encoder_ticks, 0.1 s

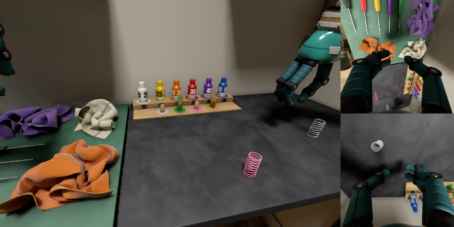R joints 62 96 -53 112 88 -69 -54, 447 -404 92, 12 1 -99, 1 100 1, 33, tips 0 -26 146, 12 25 147, -12 25 147. L joints 115 73 -89 132 -101 73 84, 444 160 182, 34 -2 -94, 94 -6 34, 30, tips 0 24 145, 12 -24 146, -12 -23 146. Torso joints 431. Base. Head -14 29. Camera 191 -22 234, 85 -22 -48, -25 -97 0
2754,3136,1442,3323,3049,1264,1439,33,0,-26,146,12,25,147,-12,25,147,3356,2882,1040,3554,894,2881,2999,30,0,24,145,12,-24,146,-12,-23,146,431,0,0,2048,1886,2374

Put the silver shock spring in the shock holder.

2700,3212,1435,3351,3074,1332,1399,34,0,-26,146,12,25,147,-12,25,147,3356,2882,1039,3554,894,2881,2999,30,0,24,145,12,-23,146,-12,-23,146,431,0,0,2048,1886,2373
